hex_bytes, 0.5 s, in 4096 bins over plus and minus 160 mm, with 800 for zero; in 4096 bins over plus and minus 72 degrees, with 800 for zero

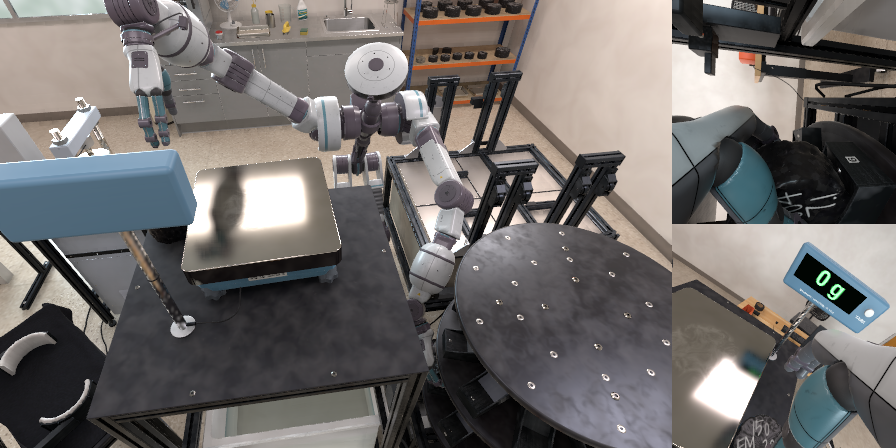R -414 441 789, 0 100 0, 13 0 -99, 119, tips 21 -14 152, 30 130 154, 6 130 155. L 373 1316 542, 70 63 -33, 34 12 93, 65, tips 22 -4 154, 34 -90 155, 9 -89 155. Camera 1430, -1 71 71, 100 1 0

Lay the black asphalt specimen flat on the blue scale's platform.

80A8068008008007FF0008008008008008008008008008008A498B6C08A46658B4950800800800800800800800800800
